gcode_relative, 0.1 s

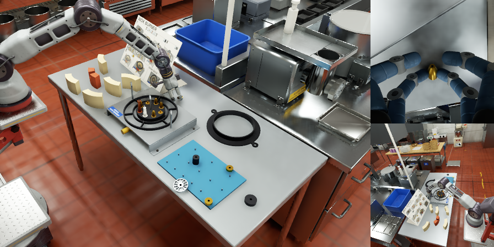R 951 -350 11, 28 -15 -95, 49 87 1, 26, tips 18 -21 131, 18 20 130, -18 14 147, -18 -13 147. Base. Camera 29 -1384 1012, 53 55 -65, 74 -67 3

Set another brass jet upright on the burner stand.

G91 G1 X0.0 Y0.0 Z3.9 A0.0 B0.0 C0.0 S26.6
